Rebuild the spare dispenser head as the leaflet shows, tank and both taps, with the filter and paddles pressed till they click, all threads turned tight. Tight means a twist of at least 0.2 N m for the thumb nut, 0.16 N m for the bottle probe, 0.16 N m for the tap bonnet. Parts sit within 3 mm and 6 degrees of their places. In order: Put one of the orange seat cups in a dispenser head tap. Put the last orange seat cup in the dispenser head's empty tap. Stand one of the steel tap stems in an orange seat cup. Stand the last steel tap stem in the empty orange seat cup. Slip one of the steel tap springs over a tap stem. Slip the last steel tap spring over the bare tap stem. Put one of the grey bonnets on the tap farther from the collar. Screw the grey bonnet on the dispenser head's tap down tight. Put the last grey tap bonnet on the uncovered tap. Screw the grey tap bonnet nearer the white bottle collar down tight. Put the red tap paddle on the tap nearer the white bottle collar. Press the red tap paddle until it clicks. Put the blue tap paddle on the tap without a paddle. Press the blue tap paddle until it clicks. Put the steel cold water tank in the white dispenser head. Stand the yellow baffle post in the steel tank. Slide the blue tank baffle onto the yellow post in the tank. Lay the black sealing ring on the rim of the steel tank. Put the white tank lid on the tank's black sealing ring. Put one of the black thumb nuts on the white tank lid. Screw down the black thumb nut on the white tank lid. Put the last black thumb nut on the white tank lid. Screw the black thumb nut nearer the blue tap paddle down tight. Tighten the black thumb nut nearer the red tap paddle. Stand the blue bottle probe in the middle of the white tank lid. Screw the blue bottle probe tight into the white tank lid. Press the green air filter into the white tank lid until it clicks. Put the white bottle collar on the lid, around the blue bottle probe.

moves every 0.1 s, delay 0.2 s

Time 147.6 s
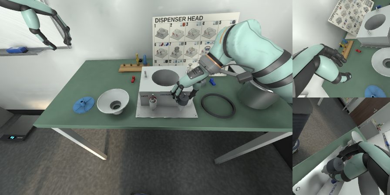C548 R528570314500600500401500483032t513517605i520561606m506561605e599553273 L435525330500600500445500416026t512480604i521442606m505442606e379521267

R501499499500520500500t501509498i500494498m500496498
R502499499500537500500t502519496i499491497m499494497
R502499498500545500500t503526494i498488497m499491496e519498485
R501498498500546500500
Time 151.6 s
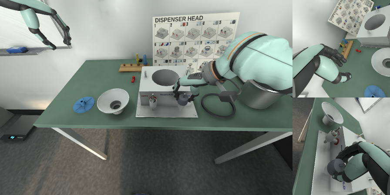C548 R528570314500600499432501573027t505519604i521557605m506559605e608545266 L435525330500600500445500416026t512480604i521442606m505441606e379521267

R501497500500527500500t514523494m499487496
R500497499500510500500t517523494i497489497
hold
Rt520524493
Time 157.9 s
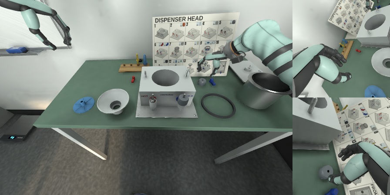C548 R567579360500600499436500577049t513508604i520570605m505570605e598551274 L435525329500600500445500416026t512480604i521442606m505441606e379521267

hold
hold
R501509498
R501520498
R501521498
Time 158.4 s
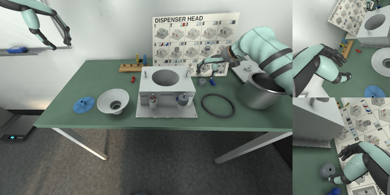C548 R567581360500600500436500577049t513508604i520570605m505570605e598553273 L435525330500600500445500416026t512480604i521442606m505441606e379521267

R500516498
R500508498
hold
hold
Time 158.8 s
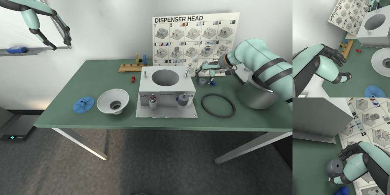C548 R567590360500600500436500577049t513508604i520570605m505570605e598557273 L435525330500600500445500416026t512480604i521442606m505441606e379521267

Rt500504500i500497500m500497500
Rt500506500i500494500m500495500
Rm500495500
Rt500505500i500495500m500495500
Rt500504500i500495500m500495500
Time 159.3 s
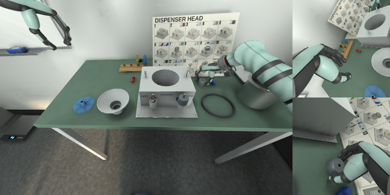C548 R567590360500600500436500577041t513513604i520565605m505566605e598557273 L435525330500600500445500416026t512480604i521442606m505441606e379521267

Rt500504500m500495500
Rt500503500i500496500m500495500
Rt500504500i500496500m500495500
Rt500499500i500496500m500500499
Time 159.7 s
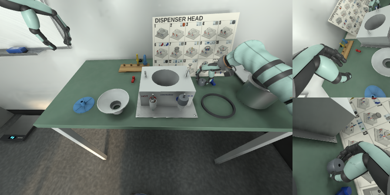C548 R567590360500600500436500577032t513516604i520560605m505561606e598557273 L435525330500600500445500416026t512480604i521442606m505441606e379521267

Rt500501500i500501500m500499499
Rt500507499i500499500m500497499
Rt501513498i499497500m500494499
Rt501514497i499494499m500493498
Rm500492498
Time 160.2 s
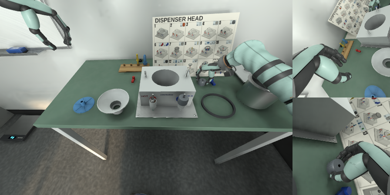C548 R567590360500600500436500577031t513517604i520560605m505560605e598557273 L435525330500600500445500416026t512480604i521442606m505441606e379521267

Rt500513497i499493498m500491497
hold
hold
R500487499
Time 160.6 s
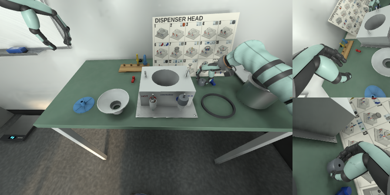C548 R567590360500600500436500577029t513518604i520559605m505560605e598557273 L435525330500600500445500416026t512480604i521442606m505441606e379521267

R499475498
R496464496500497500500
R493456494500494500500
R487453489500489500500
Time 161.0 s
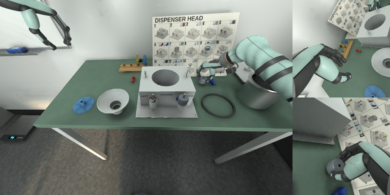C548 R567583360500600500435500576029t513517604i519559605m505559605e598552273 L435525329500600500445500416026t512480604i521442606m505441606e379521267

R480453485500484500500
R474457481500482500500
R468463477500482500500
R464470474500482500500
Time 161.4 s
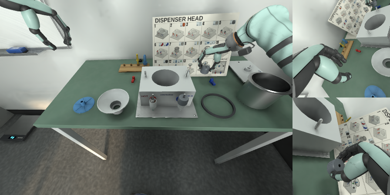C548 R560564355500600500422500563029t513517604i519558605m505559605e595543276 L435525330500600500445500416026t512480604i521442606m505441606e379521267

R461476472499482500500
R458482470499482501500
R457487469499483501500
R457491469499483501500
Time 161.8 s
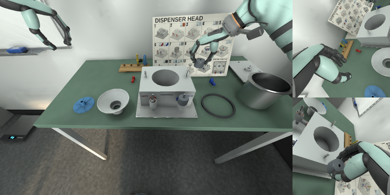C548 R544552344501600501408500539029t513517604i519558605m505559605e592539277 L435525330500600500445500416026t512480604i521442606m505441606e379521267

R456495469499482501500
R456499469499481500500
R457503469500481500500
R460505471500482501500
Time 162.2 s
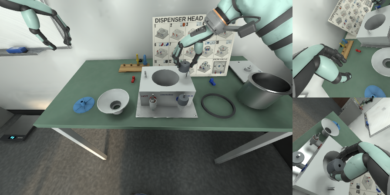C548 R525549331500600500401500514029t513517604i519558605m505559605e587539280 L435525330500600500445500416026t512480604i521442606m505441606e379521267

R464507474499482501500
R469510478499481501500
R475511482500482501500
R483512487500484501500
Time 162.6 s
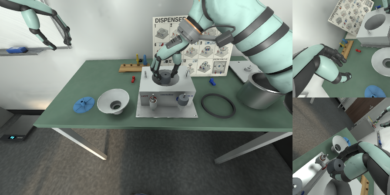C548 R507552319500600500401500485029t513517604i519558605m505559605e578542284 L435525330500600500445500416026t512480604i521442606m505442606e379521267

R490511491499488500500
R496507495499494500500
R500501497500498500500
hold
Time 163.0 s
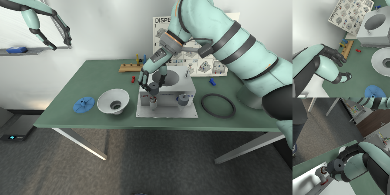C548 R500558315500600500407500464029t513517604i519558605m505559605e573545285 L435525330500600500445500416026t512480604i521442606m505441606e379521267

hold
R501499499
hold
hold
R502499499
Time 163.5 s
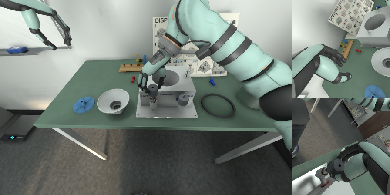C548 R501558314500600500407500464029t513517604i519558605m505559605e573545285 L435525330500600500445500416026t512480604i521442606m505441606e379521267

hold
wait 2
R501500499
R501502498
R501503498
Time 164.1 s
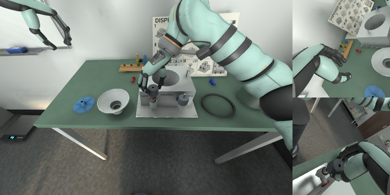C548 R501558315500600500407500464029t513517604i519558605m505559605e573545285 L435525330500600500445500416026t512480604i521442606m505441606e379521267

R501503499
R500507499
R500511498
R501512498t500514497i500495499
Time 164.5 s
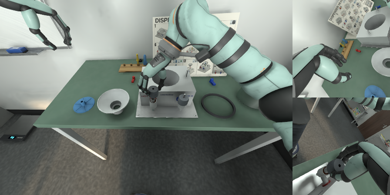C548 R501560315500600500407500464029t513517604i519558605m505559605e573547285 L435525330500600500445500416026t512480604i521442606m505441606e379521267

R501510499
R501506499
hold
hold
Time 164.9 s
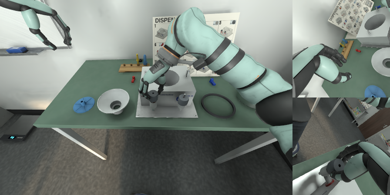C548 R501566315500600500407500464029t513517604i520558605m505559605e574551285 L435525330500600500445500416026t512480604i521442606m505441606e379521267

hold
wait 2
R501497498
hold
hold
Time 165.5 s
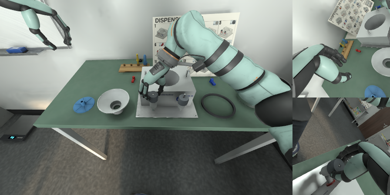C548 R501566314500600500407500464029t513517604i520558605m505559605e574550285 L435525330500600500445500416026t512480604i521442606m505441606e379521267

hold
R500502499
R500505500
R500505500
R500504499501504500500
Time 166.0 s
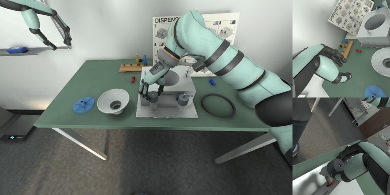C548 R501567315500600500407500464029t513517604i520558605m505559605e574551285 L435525330500600500445500416026t512480604i521442606m505441606e379521267

R501502498501523500500
R501500499500543500500
R501499500500551500500
R501499499500553500500e521490493
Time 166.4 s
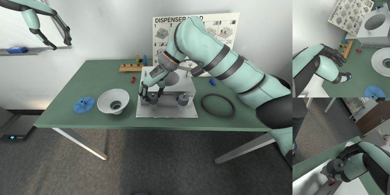C548 R500568315501600500400501497029t513517604i520558605m505559605e580553283 L435525330500600500445500416026t512480604i521442606m505441606e379522267

R501499499501553500500
R501499499501553500500
R501499499500554501500
R501499499500554501500t502514497m499492498e481464505
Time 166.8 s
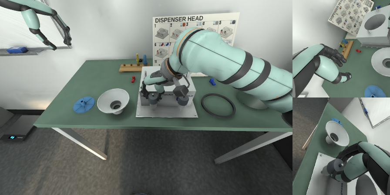C548 R500568315501600500422501563029t512517604i520558605m505559605e586543281 L435525330500600500445500416026t512480604i521442606m505441606e379521267

R501499499500553500500
R501499498500553499500
R500498498500553499500
R500498498500550499500t502510498i500496499m500494498
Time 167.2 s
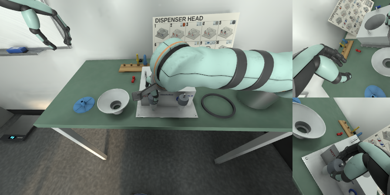C548 R501569315500600499493501600029t512517604i520558605m505559605e575524282 L435525330500600500445500416026t512480604i521442606m505441606e379521267

R501498498501532499500t501503500i500499500m500498500
R501498498500509499500t500499500i500501500m500501500
R501499498499480500500t500498500
R500499498499457500500t500498500i500502500m500501500e541544509
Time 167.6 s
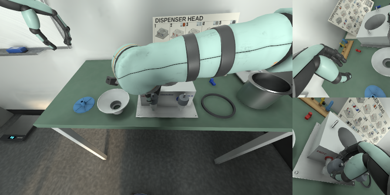C548 R501569315501600500549499587030t512517604i521559605m505561605e562512280 L436525330500600500445500416026t512480604i521442606m505441606e380521267

R501499498500448501500t500497500i500502500m500502500
R501499499500446501500t500496500i500505500m500505500
R501498499500445500500m501505500
R501498499500445501500m501503500
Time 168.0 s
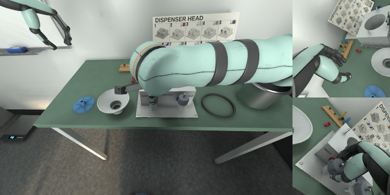C548 R500568314501600499488501599035t512515604i521562605m504563605e579531282 L436525329500600500445500416026t512480604i521442606m505441606e379521267

R501499499500446501500
R501499499500446501500e502537498
R501499499500446501500
R501499500500445501500t501504500i499497500m500497500
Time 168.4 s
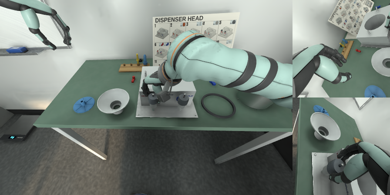C548 R501568315502600500419501558042t512512604i521566605m505567605e586548281 L435525330500600500445500416026t512480604i521442606m505441606e379521267

R500499499500445501500t501506500i499495500m500495500
R500499499500450501500m500495500
R500499499500470500500t500505500i500495500m500495500
R500499499500495500500t500499500i500495500m500495500
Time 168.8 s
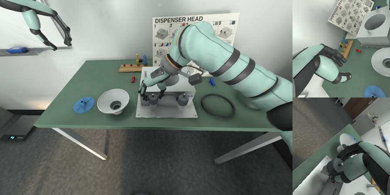C548 R501569315500600500402500479035t513515604i520563605m505563605e576552284 L435525330500600500445500416026t512480604i521442606m505442606e379522267

R501499498500523499500i500495500m500495500e512507496
R502499498500544499500i500501500m500494500
R502499499501552500500t500504500i500499500m500499500
R502499500501553500500t500509499i500497499m500496498
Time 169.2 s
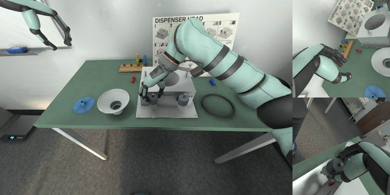C548 R500569315500600500401500487032t513514605i520558606m505559606e581553283 L436525330500600500445500416026t512480604i521442606m505442606e379521267

R501498499500554500500t501514498i499493499m499493497e512480496
R501498499500554500500t501514497i499493498m499491496
R501498499501554500500i499492498m499490497
R501498499501554500500
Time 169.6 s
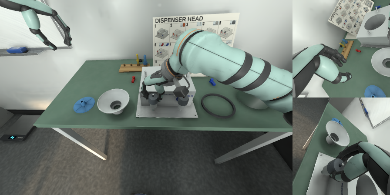C548 R500569315501600499422501563029t512517604i520558605m505560606e586544281 L435525330500600500445500416026t512480604i521442606m505442606e379522267

R501497498501554500500
R501497498501554500500t502513497
R500497498501554499500
R501497498501550499500t501510498i499494499m500492498
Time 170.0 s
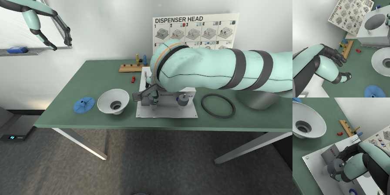C548 R501569315500600499493501600029t512518604i520558605m505560606e575524282 L435525330500600500445500416026t512480604i521442606m505441606e379521267

R501497498501532499500t500503500i500498500m500497500e469477495
R500497498501509499500t500499500i500501500m500501500
R501497498500481500500t500498500
R501498498500458500500t501498500i500501500m500501499
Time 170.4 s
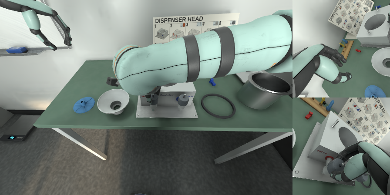C548 R501569315500600499548500588030t512517604i521559606m505561607e562512280 L436525330500600500445500416026t512480604i521442606m505441606e379522267

R501499498500448500500t500497500i500502500m500502500
R501499499500446501500t500495500i500506500m500506500
R501498499500446501500t500497500i499506499m500506499e535556497
R501498499501446501500i499504500m500504499
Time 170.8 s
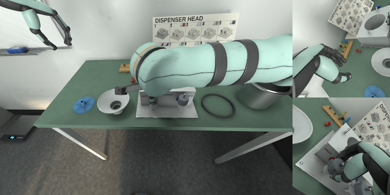C548 R500569315501600499478501597037t512514604i521563606m505564606e579531282 L436525330500600500445500416026t512480604i521442606m505441606e379522267

R501499499500446501500m500501499
R501499500500445501500m500499500
R501499500500446501500
R500499499500446501500t501503500i500497500m500498500e480520506
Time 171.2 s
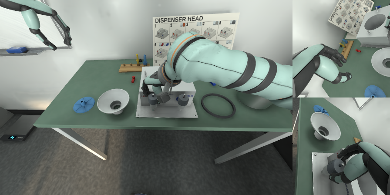C548 R501569315501600500419501558042t512512604i520567606m505568605e586548281 L435525330500600500445500416026t512480604i521442606m505441606e379521267

R500499499500446501500t501505500i500495500m500495500
R500499499500450500500i500495500
R500499498500470500500t500504500i500494500m501495500
R500499498500494500500t500499500i500494500m501495500
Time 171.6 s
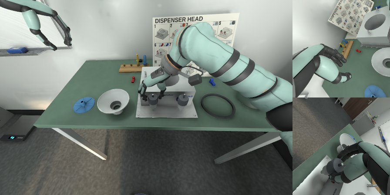C548 R501569315500600500402500480036t513515604i520563606m505564605e576553284 L435525330500600500445500416026t512480604i521442606m505441606e379522267

R501499498500522499500i500494500m500495500
R501499499500544499500i500499500m500495500
R502499499501552500500t500501500i500498499m500499500e526498491
R502499499501554500500t500507500i500496499m500497499
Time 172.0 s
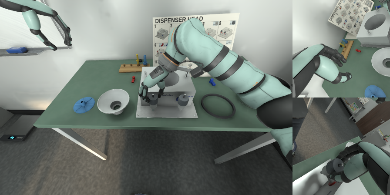C548 R500569315501600500401500487032t513514604i520558606m506559605e581552282 L436525330500600500445500416026t512480604i521442606m505441606e379522267

R501499499500554500500t501512498i499492498m500495498
R501498499500553500500t501514497i499491498m499493497e502474500
R501498499501553500500
R501498499501554500500t502513497i499491498m499491497
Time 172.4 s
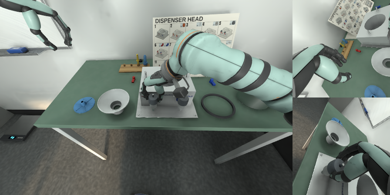C548 R500570315501600499422501563029t512517604i520558605m506559606e586544281 L435525330500600500445500416026t512480604i521442606m505442606e379522267

R501497499501555500500t502513498
R501497499501554500500
R501497498501554499500i498491498
R501497498501550499500
